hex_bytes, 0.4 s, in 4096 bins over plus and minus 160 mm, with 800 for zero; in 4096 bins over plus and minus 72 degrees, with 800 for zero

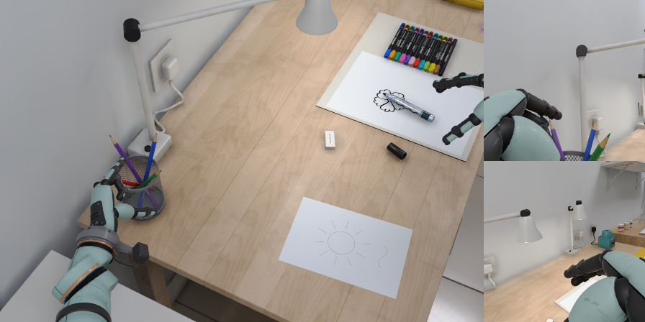R 293 626 607, -77 63 12, 6 -12 99, 81, tips 13 -10 103, 18 89 104, 3 90 105. L -186 769 580, 49 47 73, 51 53 -68, 61, tips 13 11 103, 13 -89 104, 5 -36 63. Camera 910, -1 77 63, 100 1 0

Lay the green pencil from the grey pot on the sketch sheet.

80080080080080080000080080080080080080080080080081A7F59068578077E56398017917FF8018747F0800800800
